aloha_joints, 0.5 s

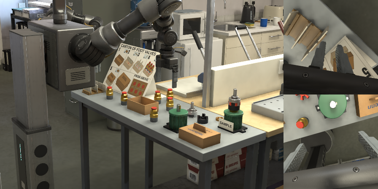R joints -39 140 38 129 -56 20 168, 419 -320 231, 0 0 -100, 0 -100 0, 110. L joints 113 59 -126 100 -72 9 70, 484 473 118, 0 0 -100, 85 52 0, 22. Torso joints 776. Base. Camera -751 -1868 754, 53 80 -29, 83 -55 1
[1.968, 1.021, -2.201, 1.743, -1.257, 0.149, 1.227, 0.20, -0.679, 2.451, 0.663, 2.249, -0.978, 0.356, 2.929, 1.00, 0.776, 0.000, 0.000, 0.000]

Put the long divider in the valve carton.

[1.936, 1.000, -2.186, 1.874, -1.226, 0.094, 0.898, 0.20, -0.677, 2.451, 0.664, 2.249, -0.978, 0.358, 2.929, 1.00, 0.776, 0.000, 0.000, 0.000]
